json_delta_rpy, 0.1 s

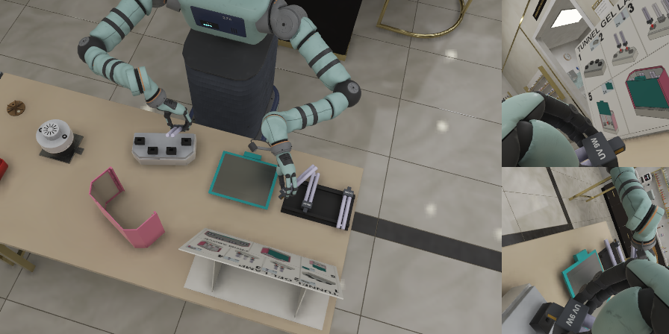R 543 -2 127, 30 10 -95, -22 98 3, 27, tips 13 19 105, 20 58 106, 6 58 105. L 642 382 100, 54 23 -81, -57 -61 -56, 27, tips 13 -18 104, 20 -57 106, 6 -58 105. Base. Camera 1225 412 1406, -43 -11 -90, -29 96 2

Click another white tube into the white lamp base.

{"right": {"position": {"x": 5.0, "y": -6.5, "z": 1.8}, "rotation": {"roll": 0.7, "pitch": -3.1, "yaw": 0.1}, "grip": 0.15}, "left": {"position": {"x": 1.0, "y": -10.0, "z": 0.5}, "rotation": {"roll": 2.7, "pitch": 0.6, "yaw": -3.1}, "grip": 0.15}}
